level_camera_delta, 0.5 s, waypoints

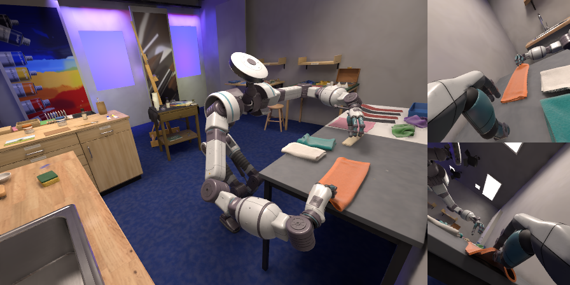R 420 562 645, 68 47 56, 36 -88 30, 0, tips 22 46 154, 30 66 155, 5 62 154. L 795 497 1083, -14 90 -41, 27 43 86, 69, tips 21 -13 153, 30 -103 155, 5 -103 154. Base. Camera 1407, -3 41 91, 100 8 0

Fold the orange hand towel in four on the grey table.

R504491504496500504500t503532487i499479490m502490495 L500500500500500500501t499500499i500501500m500500500 B500500500
